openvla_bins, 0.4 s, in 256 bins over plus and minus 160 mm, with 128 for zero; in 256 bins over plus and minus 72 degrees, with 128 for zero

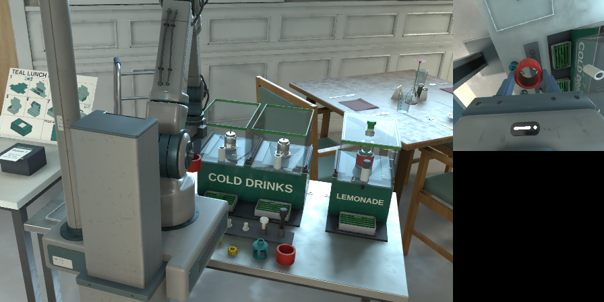R -110 21 1525, -4 91 42, 40 -37 84, 56. Base. Camera 1620, 3 -91 -42

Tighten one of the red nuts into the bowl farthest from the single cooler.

151 55 136 129 106 118 107 128 128 128
